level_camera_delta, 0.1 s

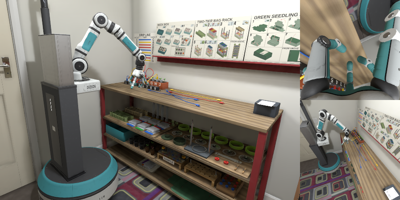R -109 332 1612, -15 99 4, -82 -15 55, 40, tips 0 -28 133, 112 -36 130, 17 23 133, -17 22 133, -119 -39 122. Base. Camera 1173, 1 27 96, 100 -2 0

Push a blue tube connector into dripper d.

R528468532497503487499t500500500i502499498m500500500r500500500l506494501 B500500499
